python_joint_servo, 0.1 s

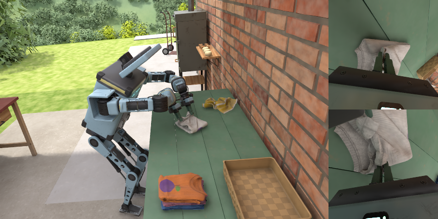R joints 120 -9 -104 94 -115 95 51, 453 81 837, 46 -20 -86, 68 -54 49, 6. L joints 96 55 -76 119 64 -65 -60, 516 181 839, 37 -32 -87, 72 -50 48, 6. Torso joints 368. Base. Camera 828 -1437 1717, -28 85 -45, 96 26 -9
right.servo_j([2.088, -0.150, -1.813, 1.648, -2.010, 1.661, 0.894])
right.gripper.move(0.006)
left.servo_j([1.684, 0.954, -1.330, 2.082, 1.116, -1.132, -1.048])
left.gripper.move(0.006)
torso.move(0.368)
base.move(0.000, 0.000, 0.000)

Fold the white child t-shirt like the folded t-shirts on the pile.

right.servo_j([2.069, -0.182, -1.853, 1.635, -2.046, 1.669, 0.925])
left.servo_j([1.632, 0.981, -1.338, 2.103, 1.041, -1.061, -1.035])
